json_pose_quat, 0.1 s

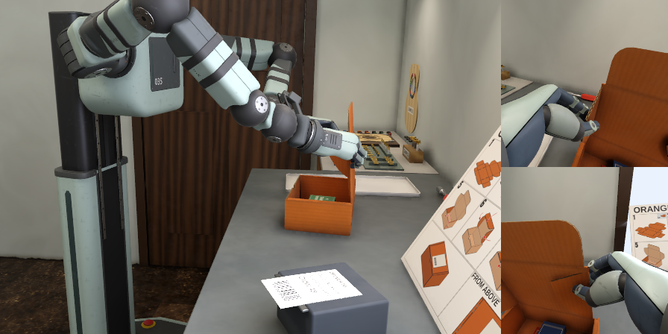R 598 -72 168, 9 81 -58, 100 -5 9, 0, tips 12 35 103, 19 46 104, 4 48 102, -9 49 102. L 543 97 157, 66 -56 -50, -68 -73 -8, 10, tips 13 -29 104, 14 -52 107, 4 -50 106, -11 -44 102. Base. Camera 737 -1059 390, -33 91 -25, 94 34 1
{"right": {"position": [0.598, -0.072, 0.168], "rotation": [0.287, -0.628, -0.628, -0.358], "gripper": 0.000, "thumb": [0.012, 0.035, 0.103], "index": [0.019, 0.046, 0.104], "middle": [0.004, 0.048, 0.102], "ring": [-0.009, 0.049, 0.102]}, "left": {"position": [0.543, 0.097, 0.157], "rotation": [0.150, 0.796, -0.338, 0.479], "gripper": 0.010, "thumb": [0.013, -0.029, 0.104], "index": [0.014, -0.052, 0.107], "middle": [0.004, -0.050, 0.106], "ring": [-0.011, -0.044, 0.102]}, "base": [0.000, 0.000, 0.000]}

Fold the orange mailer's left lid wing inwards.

{"right": {"position": [0.598, -0.071, 0.165], "rotation": [0.288, -0.630, -0.627, -0.356], "thumb": [0.012, 0.057, 0.091], "index": [0.017, 0.034, 0.098], "middle": [0.004, 0.037, 0.095], "ring": [-0.009, 0.043, 0.099]}, "left": {"position": [0.538, 0.087, 0.157], "rotation": [0.175, 0.782, -0.379, 0.462], "gripper": 0.007, "thumb": [0.012, -0.028, 0.103], "index": [0.015, -0.049, 0.104], "middle": [0.004, -0.049, 0.104], "ring": [-0.011, -0.049, 0.102]}}
